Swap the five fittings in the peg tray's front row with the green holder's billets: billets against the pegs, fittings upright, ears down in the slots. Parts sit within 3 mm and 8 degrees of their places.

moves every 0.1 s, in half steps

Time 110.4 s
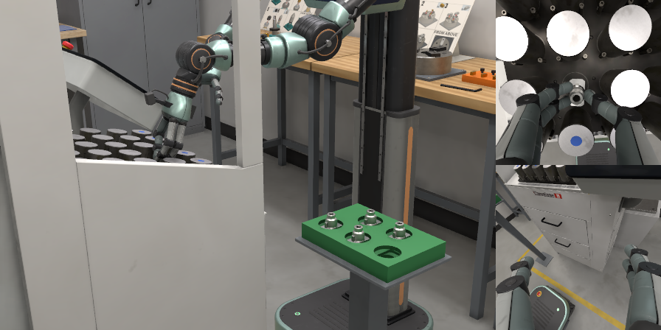C520 R461634752474557422409512539126t500425646i512574647m488574647e513551848 L450627606463590477453504588015t500516645i512485646m488483646e543571655

Lt500475487i500519492m500521491
Lt500481491i500514494m500517493
L504494501t500483492i500513495m500516494
L505484503
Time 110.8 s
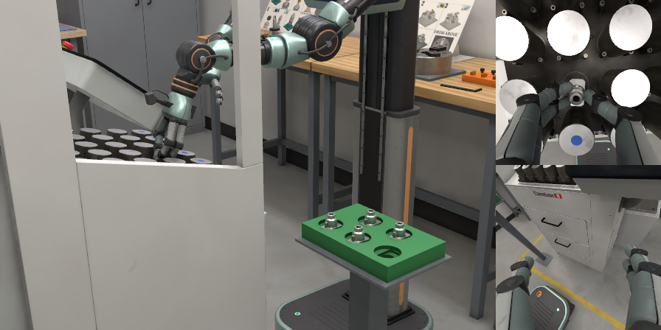C520 R461634752474557422409512539126t500425646i512574647m488574647e513551848 L450626606464590477453504588014t500516645i512485646m488483647e543571655

L508470504t500482492
L511446507
L516432510
L515436508t500479490i500515494m500519493
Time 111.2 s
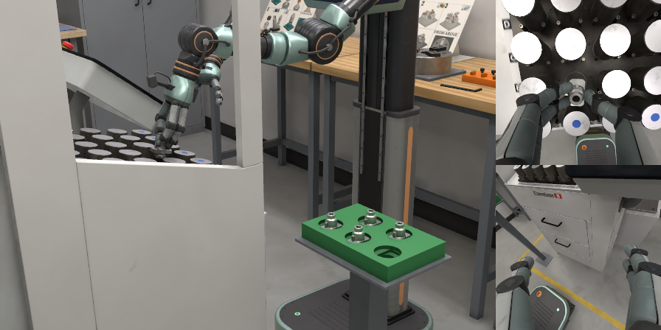C520 R461634752474557422409512539126t500425646i512574647m488574647e513551848 L452616607463590477453504588014t500516645i512485646m488483647e544573657

L512452505t500477488i500517492m500521491
L507474502t500474486i500519491m500523490
L504488501
hold
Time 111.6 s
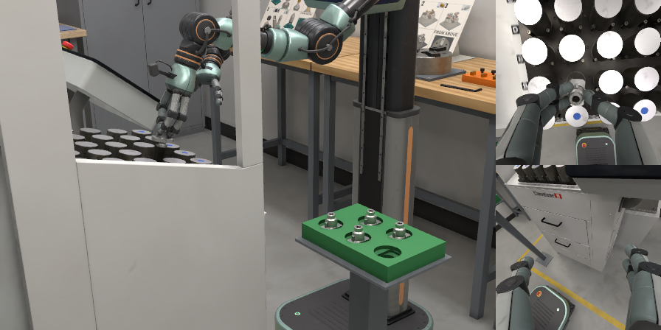C520 R461634752474557422409512539126t500425646i512574647m488574647e513551848 L453611608463590477453504588014t500515644i512485646m488483647e544573658

hold
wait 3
L503496501
hold
hold
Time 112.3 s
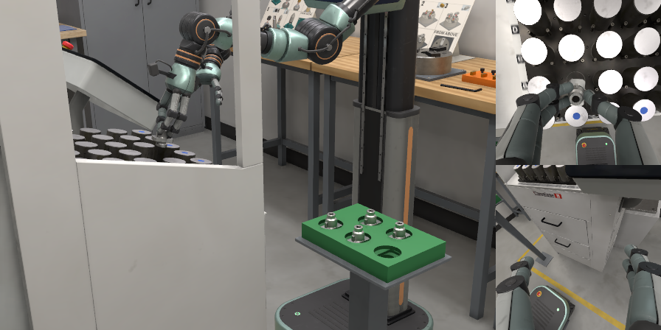C520 R461634752474557422409512539126t500425646i512574647m488574647e513551848 L453611608463590477453504588014t500515644i512485646m488483647e544573658

hold
L522496495
L544498488
L572500481
L589500476
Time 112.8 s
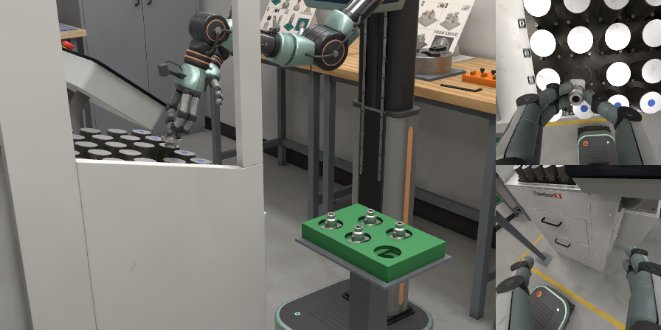C520 R461634752474557422409512539126t500425646i512574647m488574647e513551848 L461611606463590477453504588014t500515644i512485646m488483647e549579658

L602500472
L610500469
L614502468
L613504466502500499500
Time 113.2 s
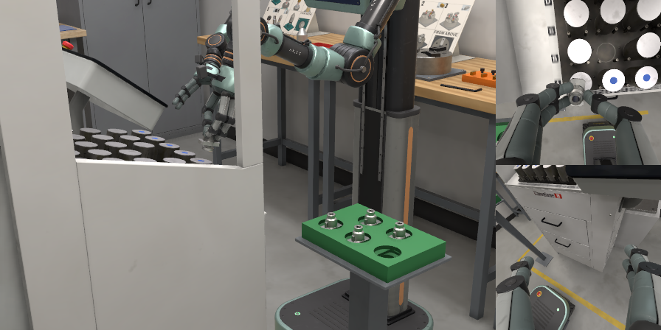C520 R461634752474557422409512539126t500425646i512574647m488574647e513551848 L482612600463590477453504588014t500515644i512485646m488483647e565589655

L611504461
L610506457
L608510451
L603512447
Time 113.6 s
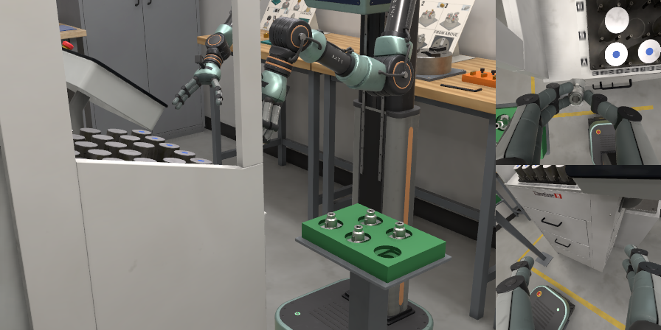C520 R461634752474557422409512539126t500425646i512574647m488574647e513551848 L505614591463590477453503588014t500515644i512485646m488483647e588593643

L599512441
L595514436
L590518432503498495500
L588520428504494492500i500519491m500524489
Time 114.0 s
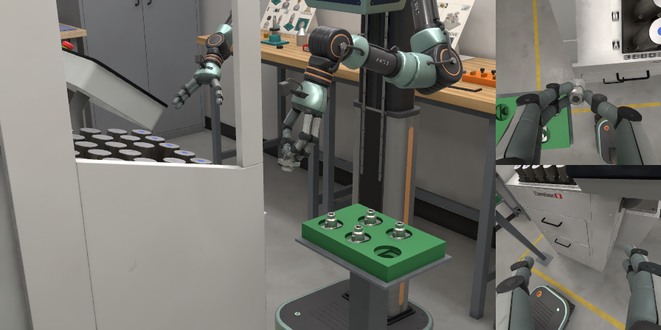C520 R461634752474557422409512539126t500425646i512574647m488574647e513551848 L524617577465591478453503588014t500515644i512485646m488483647e611586630

L583520425505494490500
L581522424505494488500
L578522423505492488500
L580522422507492489500
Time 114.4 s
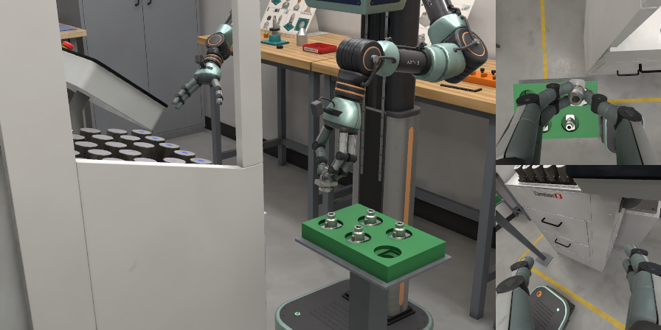C520 R461634752474557422409512539126t500425646i512574647m488574647e513551848 L541622561473594480449504586014t500515644i512485646m488483647e619577621

L580522422505494490500
L581524424505494488500
L576534428505494488500
L567546435505494488500
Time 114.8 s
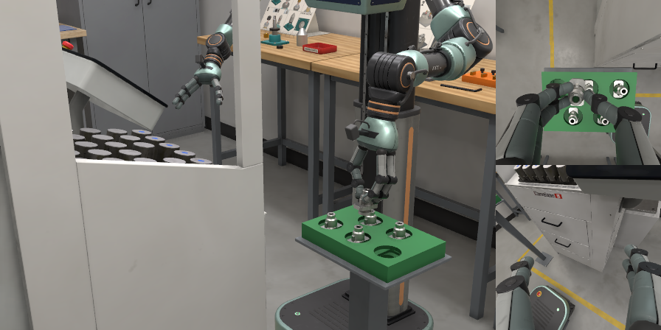C520 R461634752474557422409512539126t500425646i512574647m488574647e513551848 L558629544481597483445504583014t500515644i512485646m488483647e618571616

L550558453505494488500
L533562471503494491500
L515552487502496493500
L506534498
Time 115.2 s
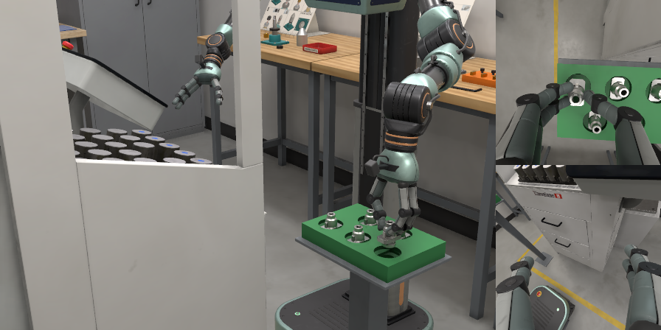C520 R461634752474557422409512539126t500425646i512574647m488574647e513551848 L566641536488598486442504581014t500515644i512485646m488483647e608571615

L501514502
L501502504
hold
hold
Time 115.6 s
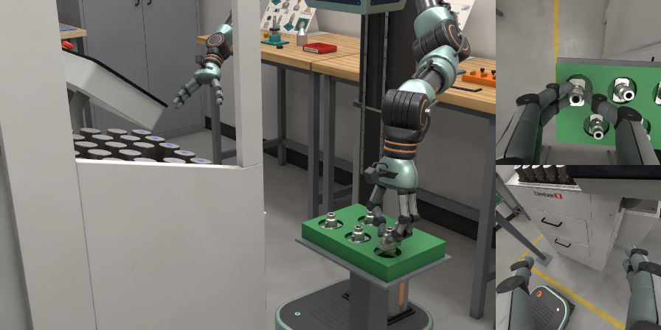C520 R461634752474557422409512539126t500425646i512574647m488574647e513551848 L566644537489598486442505581014t500515644i512485646m488483647e607572615

hold
hold
L499496503
L499496503
L499496503
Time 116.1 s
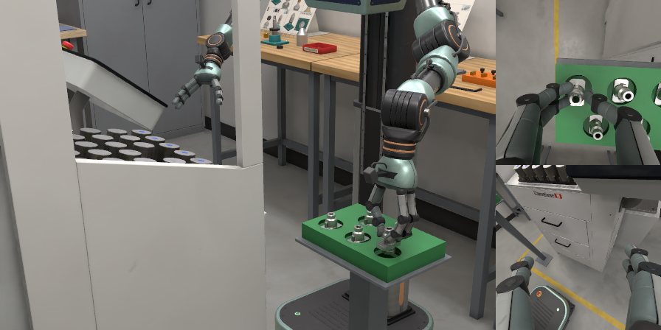C520 R461634752474557422409512539126t500425646i512574647m488574647e513551848 L565644537489598486442505581014t500515644i512485646m488483647e607572615

hold
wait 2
L503500501
L503504501
L501508502503500501500
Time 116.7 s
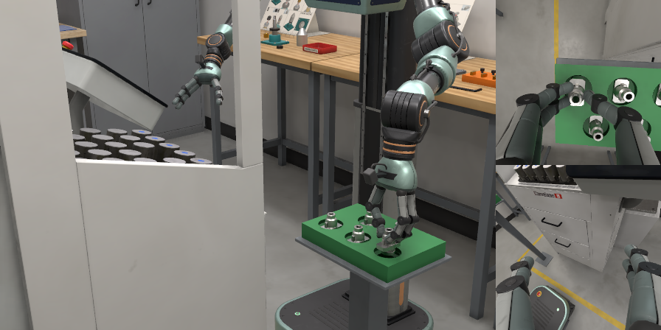C520 R461634752474557422409512539126t500425646i512574647m488574647e513551848 L565644537489598486442505581014t500515644i512485646m488483647e606572615

L501508502
L501508502
L501508502
L501508504
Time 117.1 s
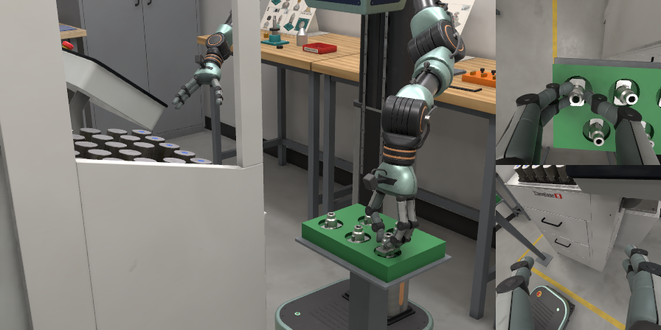C520 R461634752474557422409512539126t500425646i512574647m488574647e513551848 L565647537488598487442504581014t500515644i512485646m488483647e604572615

L503508503
L503510501
L503508501
L501508502
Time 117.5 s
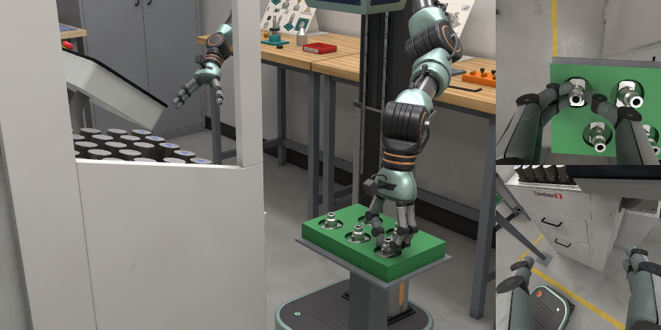C520 R461634752474557422409512539126t500425646i512574647m488574647e513551848 L565649537488598487442504581014t500515644i512485646m488483647e603572615

L503506501
hold
Li500519492m500525488
hold
hold
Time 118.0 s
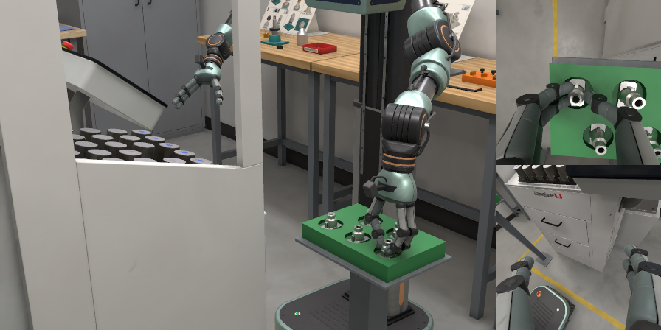C520 R461634752474557422409512539126t500425646i512574647m488574647e513551848 L565650537488598487442504581014t500515644i512485646m488483646e602572615

Lt500484493i500512496m500516494
Lt500497499i500502499m500503499
Lt500501500i500499500m500499500
L501500502t500502500i500498500m500498500
L501498502t500503500i500497500m500497500
L501492502t500505500i500496500m500496500
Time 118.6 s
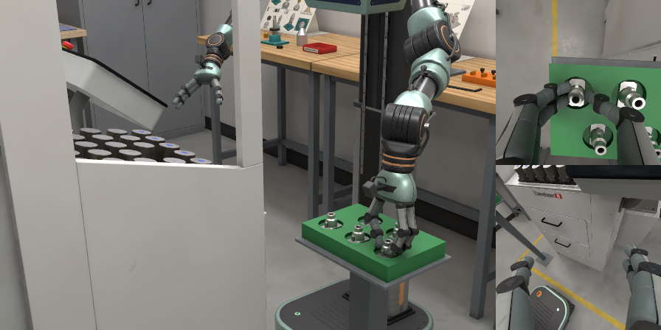C520 R461634752474557422409512539126t500425646i512574647m488574647e513551848 L565650537488598487442504581021t500519645i512482646m488480647e602572615

L503476501t500505500i500495500m500496500
L504456501498500501500t500506501
L511432503494502508500t500512501i500488501m500490500
L518414509491504519500t500516501i500484501m500485500
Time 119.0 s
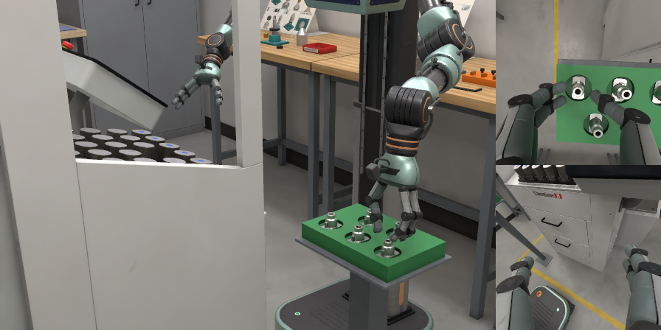C520 R461634752474557422409512539126t500425646i512574647m488574647e513551848 L566640537484598484443504582039t500529646i512473647m488472647e610572615

L526408515489506524500t500513500
L529414520488506527500
L526430521491504524500
L518448517493504519500
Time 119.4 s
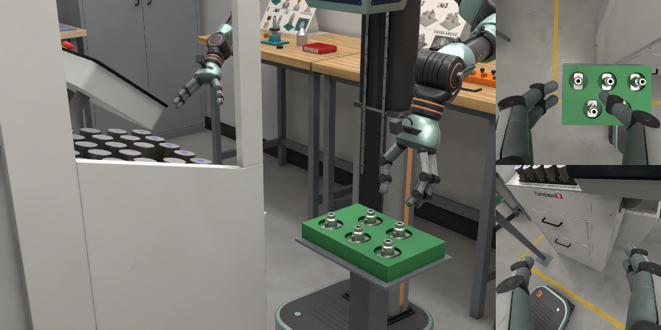C520 R462634752474557422409512539126t500425646i512574647m488574647e513551848 L571624540468592478445501583059t500539646i512463647m488462647e637558615

L507470510497504511500
L501488504
L500498500501500502500
hold
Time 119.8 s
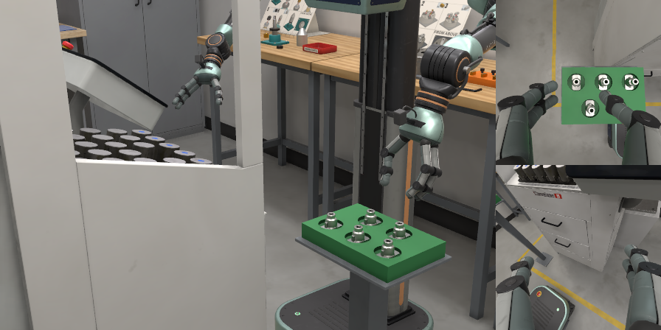C520 R461634752474557422409512539126t500425646i512574647m488574647e513551848 L571621541465591477446500584060t500539646i512462647m488462647e642550614

hold
hold
hold
hold
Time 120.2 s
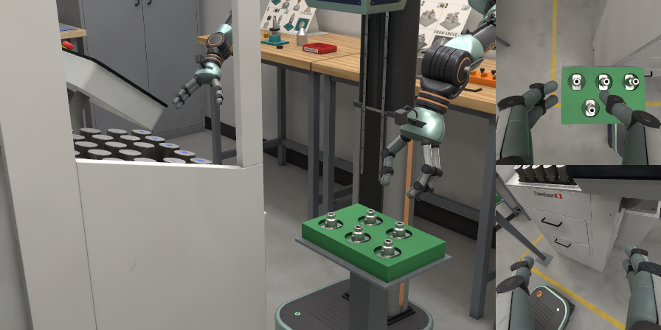C520 R461634752474557422409512539126t500425646i512574647m488574647e513551848 L571621541464591477446500584060t500539646i512462647m488462647e642550614

L503498503
hold
hold
hold
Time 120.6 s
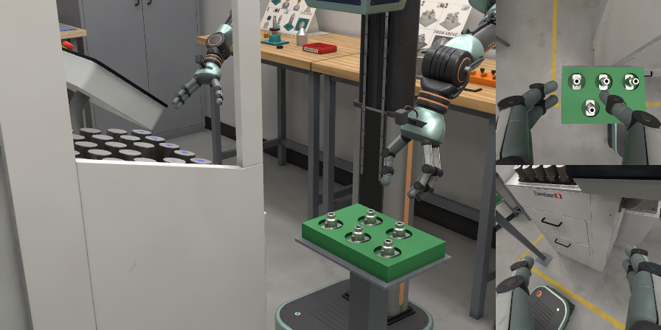C520 R461634752474557422409512539126t500425646i512574647m488574647e513551848 L572621541464591477446500584060t500539646i512462647m488462647e642549613

hold
hold
hold
hold
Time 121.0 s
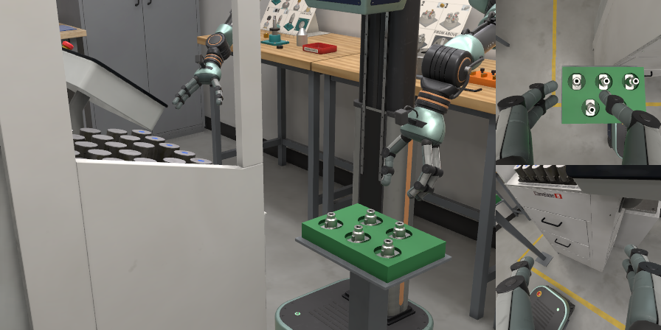C520 R461634752474557422409512539126t500425646i512574647m488574647e513551848 L572621541465591477446500584060t500539646i512462647m488462647e642549613

hold
hold
hold
hold
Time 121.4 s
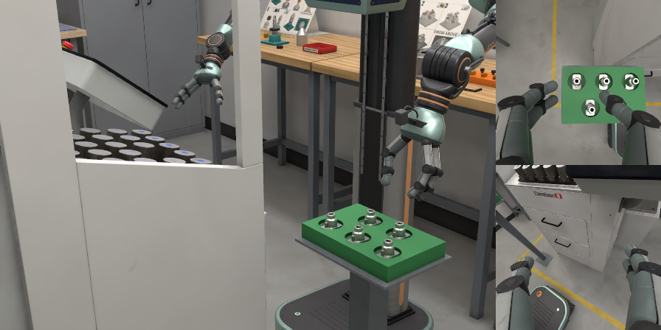C520 R461634752474557422409512539126t500425646i512574647m488574647e513551848 L572621541465591477446500584060t500539646i512462647m488462647e642549613

done
